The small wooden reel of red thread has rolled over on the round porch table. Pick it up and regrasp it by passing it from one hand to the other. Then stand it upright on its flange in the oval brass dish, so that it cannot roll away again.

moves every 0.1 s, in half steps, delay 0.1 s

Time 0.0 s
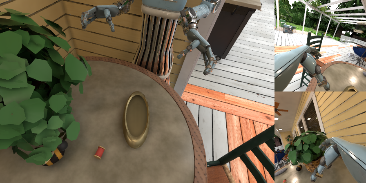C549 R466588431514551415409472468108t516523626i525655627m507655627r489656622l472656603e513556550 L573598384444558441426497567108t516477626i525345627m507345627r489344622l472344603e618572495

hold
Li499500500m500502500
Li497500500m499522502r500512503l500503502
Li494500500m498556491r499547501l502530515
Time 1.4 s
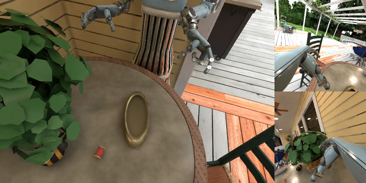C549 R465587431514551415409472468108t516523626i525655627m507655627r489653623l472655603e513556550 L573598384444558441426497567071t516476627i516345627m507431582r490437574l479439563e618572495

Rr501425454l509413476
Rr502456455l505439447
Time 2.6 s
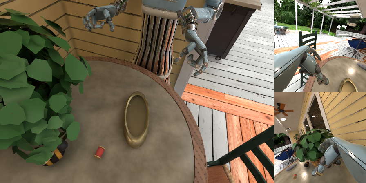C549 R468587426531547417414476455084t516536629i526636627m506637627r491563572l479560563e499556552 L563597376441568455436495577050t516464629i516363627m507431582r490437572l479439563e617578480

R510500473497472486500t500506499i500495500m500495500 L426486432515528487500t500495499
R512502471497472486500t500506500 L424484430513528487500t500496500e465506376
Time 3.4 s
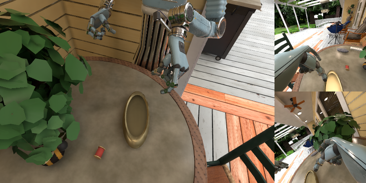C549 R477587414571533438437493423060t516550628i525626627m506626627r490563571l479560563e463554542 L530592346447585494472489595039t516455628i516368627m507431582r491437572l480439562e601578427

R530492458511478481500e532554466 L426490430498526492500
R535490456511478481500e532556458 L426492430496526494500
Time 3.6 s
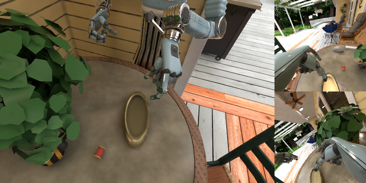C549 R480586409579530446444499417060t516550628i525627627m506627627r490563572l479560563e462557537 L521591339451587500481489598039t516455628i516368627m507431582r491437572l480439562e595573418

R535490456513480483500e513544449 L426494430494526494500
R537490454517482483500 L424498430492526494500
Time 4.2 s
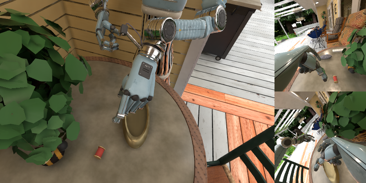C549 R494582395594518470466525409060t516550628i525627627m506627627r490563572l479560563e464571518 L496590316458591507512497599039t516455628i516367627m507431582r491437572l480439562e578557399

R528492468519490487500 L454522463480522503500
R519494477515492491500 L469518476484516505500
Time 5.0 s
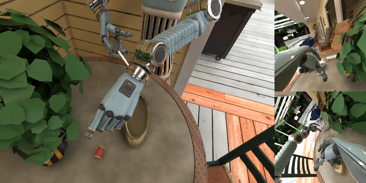C549 R500580387597511480477542412060t516550628i525627627m506627627r490563572l479560563e461574505 L485595306458591501530513595039t516455628i516367627m507431582r491437572l480439562e568549395

hold
R502502500 L502502500
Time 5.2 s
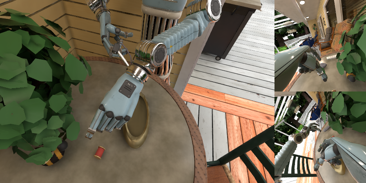C549 R500580387597511480477542412060t516550628i525627627m506627627r490563572l479560563e461574505 L485595306458591501530513595039t516455628i516367627m507431582r491437572l480439562e568549395

R502512500e496510500 L502512500e498518504
R500524500e492522500 L500526502e496536506
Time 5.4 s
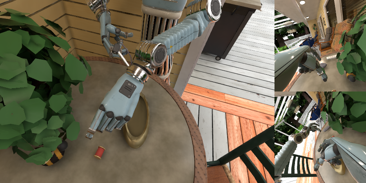C549 R501580387597511480477542412060t516550628i525627627m506627627r490563572l479560563e461574505 L485595306458591501530513595039t516455628i516367627m507431582r491437572l480439562e568549395

R500536500e492532500 L500538502e496548506
R500544500e494536502 L498544500e492550506
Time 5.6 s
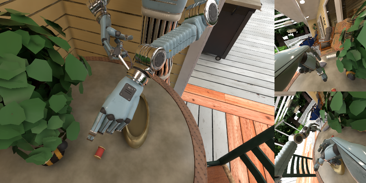C549 R500584387597511480477542412060t516550628i525627627m506627627r490563572l479560563e460576505 L485599306458591501530512595039t516455628i516367627m507431582r491437572l480439562e568553396

R500550500e494536502 L500552500e492552506
R500546500e494538502 L502546500e496550504
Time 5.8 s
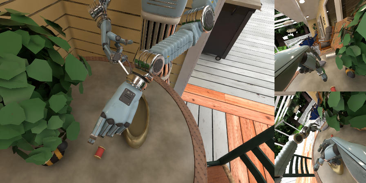C549 R501590387597511480477542412060t516550628i525627627m506627627r490563572l479560563e460580505 L485605306458591501530512595039t516455628i516367627m507431582r491437572l480439562e567558396

R500540502e496538500 L500540500e498550504
R502538502e496538500 L500538500e498550502
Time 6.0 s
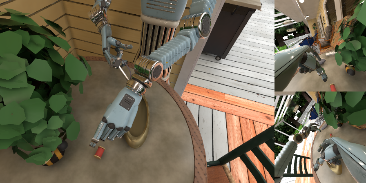C549 R500595387597511480478542412060t516550628i525627627m506627627r490563572l479560563e459584505 L485610306458591501530512595039t516455628i516367627m507431582r491437572l480439562e566564397

R500540500e496538500 L500540500e500550502
R500540500e496538498 L500540500e500550502
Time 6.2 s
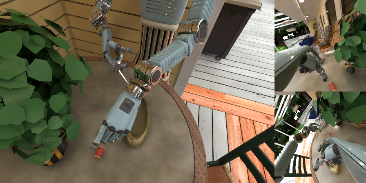C549 R501599387597511480477542412060t516550628i525627627m506627627r490563572l479560563e459588505 L485614306458591501530512595039t516455628i516367627m507431582r491437572l480439562e566569397

R500538500e496538500 L500540500e498550502
R500538500e496538500 L500540502e498550502
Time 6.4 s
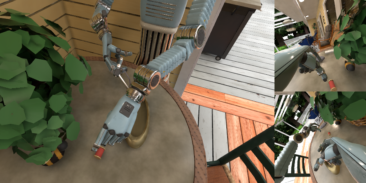C549 R501604387597511480477542412060t516550628i525627627m506627627r490563572l479560563e458593505 L485619306458591501530513595039t516455628i516367627m507431582r491437572l480439562e566575397

R500538500e496536500 L502538502502500500500e500550502
R500540500e496536500 L502538500e498550502
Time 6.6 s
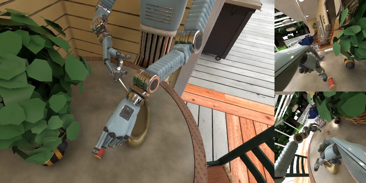C549 R500608387597511480477542412060t516550628i525627627m506627627r490563572l479560563e458597505 L485624306458591501530512595039t516455628i516367627m507431582r491437572l480439562e566581397

R502540500e496536500 L500538500e498550502
R502538500e494536500 L498538500e498550502
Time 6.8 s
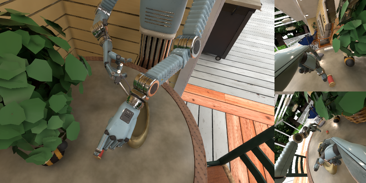C549 R500613387597511480477542412060t516550628i525627627m506627627r490563572l479560563e457601505 L485628306458591502530512595039t516455628i516367627m507431582r491437572l480439562e566586398

R500536502e494536500 L500536500e498552504
R500530502e494536500 L500530500e500554504
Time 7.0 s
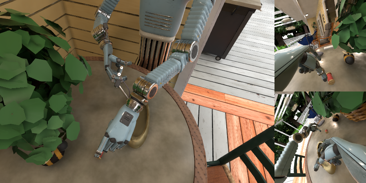C549 R501617387597512480477542412060t516550628i525627627m506627627r490563572l479560563e457605505 L485632306458591502530512595039t516455628i516367627m507431582r491437572l480439562e565592398

R500520500e492530498 L500520500e500548504
L500506500498500500500e498526504
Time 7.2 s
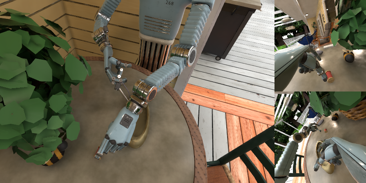C549 R501620387597511480477542412060t516550628i525627627m506627627r490563572l479560563e456609505 L485635306458591502530512595039t516455628i516367627m507431582r491437572l480439562e565598398

L500498500
hold
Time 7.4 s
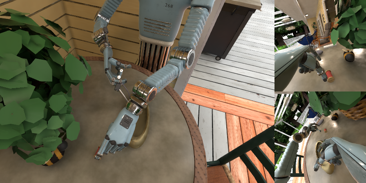C549 R500621387597511480477542412060t516550628i525627627m506627627r490563572l479560563e455611505 L485635306458591501530513595039t516455628i516367627m507431582r491437572l480439562e565601398

hold
hold
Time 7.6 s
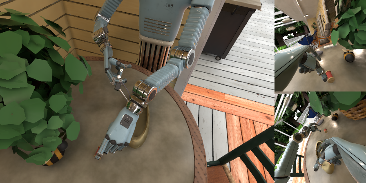C549 R500621387597511480477542412060t516550628i525627627m506627627r490563572l479560563e455611504 L485635306458591501530513595039t516455628i516367627m507431582r491437572l480439562e565601398

L496520502
L490540499
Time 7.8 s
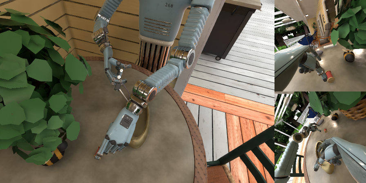C549 R500621387597511480477542412060t516550628i525627627m506627627r490563572l479560563e455611504 L485636306458591501530513595039t516455628i516367627m507431582r491437572l480439562e565601398

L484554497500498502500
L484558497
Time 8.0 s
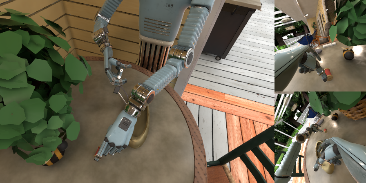C549 R500621387597511480477542412060t516550628i525627627m506627627r490563572l479560563e455611504 L483641306458591501530512595039t516455628i516367627m507431582r491437572l480439562e563600399

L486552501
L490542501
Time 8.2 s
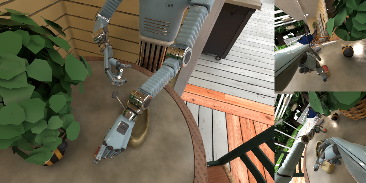C549 R500621387597511480477542412060t516550628i525627627m506627627r490563572l479560563e455611504 L481648306457590501529513595039t516455628i516367627m507431582r491437572l480439562e560599398

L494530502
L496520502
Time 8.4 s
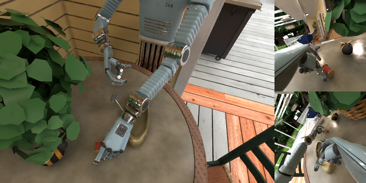C549 R500621387597511480477542412060t516550628i525627627m506627627r490563572l479560563e456611505 L480652306457590501529513595039t516455628i516367627m507431582r491437572l480439562e557596397

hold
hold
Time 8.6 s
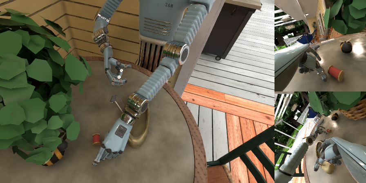C549 R500621387597511480477542412060t516550628i525627627m506627627r490563572l479560563e456611505 L480654306457590501529513595039t516455628i516367627m507431582r491437572l480439562e555595397

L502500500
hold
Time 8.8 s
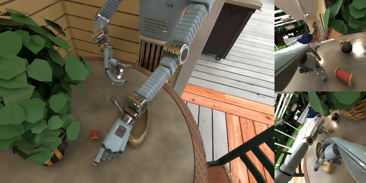C549 R500621387597511480477542412060t516550628i525627627m506627627r490563572l479560563e455611505 L480654306457590501529513595039t516455628i516367627m507431582r491437572l480439562e555594397

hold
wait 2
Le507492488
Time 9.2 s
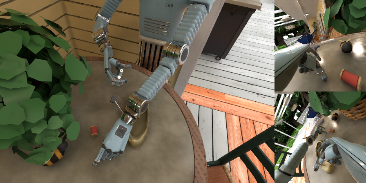C549 R500621387597511480477542412060t516550628i525627627m506627627r490563572l479560563e455611504 L480654306457590501529513595039t516455628i516367627m507431582r491437572l480439562e555594397

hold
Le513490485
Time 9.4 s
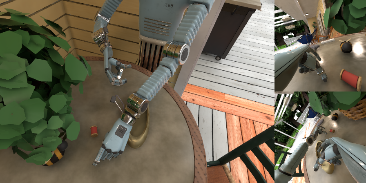C549 R500621387597511480477542412060t516550628i525627627m506627627r490563572l479560563e455611504 L480654306457590501529513595039t516455628i516367627m507431582r491437572l480439562e556594396

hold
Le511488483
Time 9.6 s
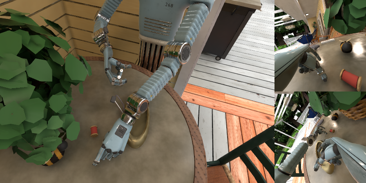C549 R500621387597511480477542412060t516550628i525627627m506627627r490563572l479560563e456611505 L480654306457590501529513595039t516455628i516367627m507431582r491437572l480439562e557593395

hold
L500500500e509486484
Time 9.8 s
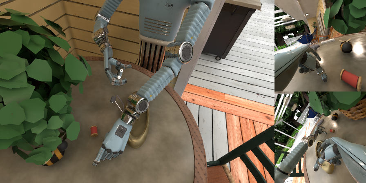C549 R500621387597511480477542412060t516550628i525627627m506627627r490563572l479560563e456611505 L480654306457590501529513595039t516455628i516367627m507431582r491437572l480439562e558592393

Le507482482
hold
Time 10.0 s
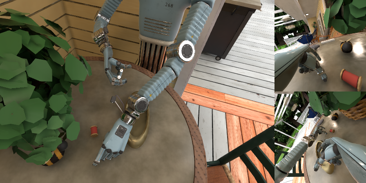C549 R500621387597511480477542412060t516550628i525627627m506627627r490563572l479560563e456611505 L480654306457590501529513595039t516455628i516367627m507431582r491437572l480439562e559590392

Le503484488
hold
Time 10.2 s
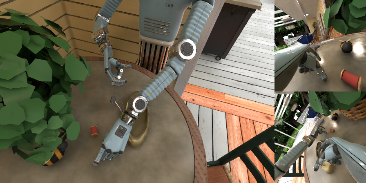C549 R500621387597511480477542412060t516550628i525627627m506627627r490563572l479560563e456611505 L480654306457590501529513595039t516455628i516367627m507431582r491437572l480439562e559589390

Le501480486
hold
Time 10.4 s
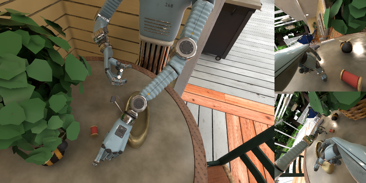C549 R500621387597511480477542412060t516550628i525627627m506627627r490563572l479560563e455611505 L480654306457590500529513595039t516455628i516367627m507431582r491437572l480439562e560587389

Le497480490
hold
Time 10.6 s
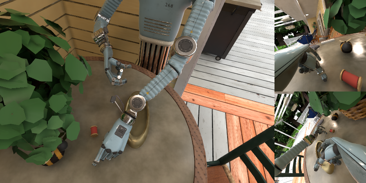C549 R500621387597511480477542412060t516550628i525627627m506627627r490563572l479560563e455611504 L480654306457590501529513595039t516455628i516367627m507431582r491437572l480439562e559586388

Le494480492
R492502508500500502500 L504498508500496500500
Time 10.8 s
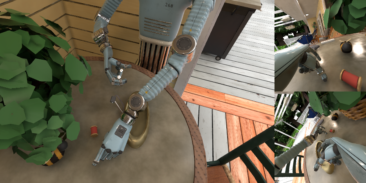C549 R500621387597511480477542412060t516550628i525627627m506627627r490563572l479560563e455611504 L480654306457590501529513595039t516455628i516367627m507431582r491437572l480439562e559584387

R473506520500502508500 L509490521498488504500
R454510533499502516500 L510486537498482508500e551498481
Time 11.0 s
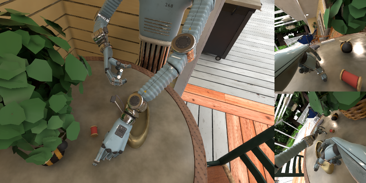C549 R500621388597512480477542412060t516550628i525627627m506627627r490563572l479560563e455610505 L480654306457590500528513595039t516455628i516367627m507431582r491437572l480439562e560582385

R437512544501502520500 L509480547495476510500
R427516550503502522500 L505482552495472510500
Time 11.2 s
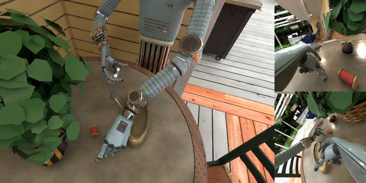C549 R495622391596518479474540412060t516550628i525627627m506627627r490563572l479560563e453607510 L481652310455589496520515597039t516455628i516367627m507431582r491437572l480439562e566582383

R427516550503500524500 L501488554495470510500
R429516548505500524500 L497494552495470512500
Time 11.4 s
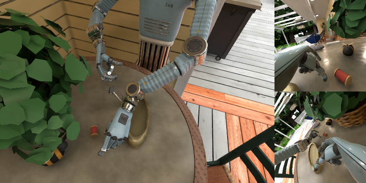C549 R486625397594526479470539413060t516550628i525627627m506627627r490563572l479560563e449601516 L482650315452587489509518598039t516455628i516367627m507431582r491437572l480439562e569583383

R427516546505500522500 L491500550495470512500
R433514542505500520500 L483504545493470510500e452528535
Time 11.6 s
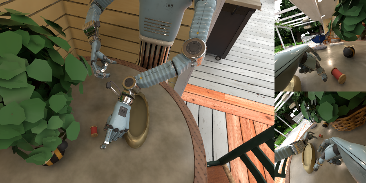C549 R478627402591535479466537414060t516550628i525627627m506627627r490563572l479560563e446595521 L482649321450585481497520598039t516455628i516367627m507431582r491437572l480439562e569586385

R448510533505500516500 L474510543493472510500e435524544
R467506520503500510500 L466516532496480508500
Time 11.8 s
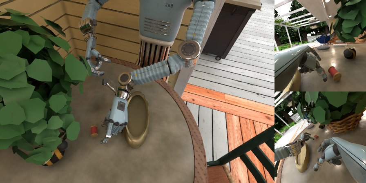C549 R470629407588543480463536414060t516550628i525627627m506627627r490563572l479560563e444589524 L480649325450582474485522596039t516455628i516367627m507431582r491437572l480439562e564590389

R488502507502500506500 L461520516498490504500
L464518504
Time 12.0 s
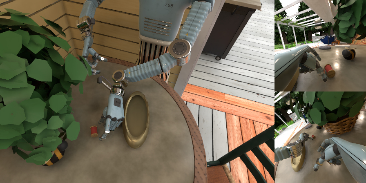C549 R466630410586547481462535415060t516550628i525627627m506627627r490563572l479560563e443586526 L476651329449580468476523594039t516455628i516367627m507431582r491437572l480439562e557592394

R502500500 L474512499
L486506497
